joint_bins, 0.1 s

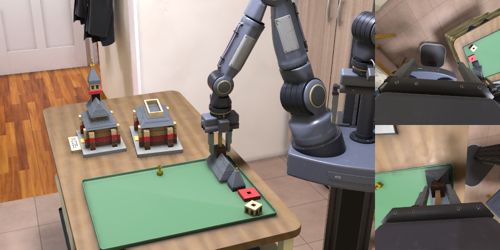R joints 37 -1 -36 133 -13 29 88, 125 -448 71, 0 0 -100, -50 87 0, 44. L joints -48 30 -1 79 -13 86 50, 373 -58 319, 0 0 -100, 0 -100 0, 110. Torso joints 578. Base. Camera 1584 -170 838, -88 -23 -42, -25 97 -1

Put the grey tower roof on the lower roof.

128 128 128 128 128 127 128 103 128 128 128 128 128 128 128 255 128 128 128 128
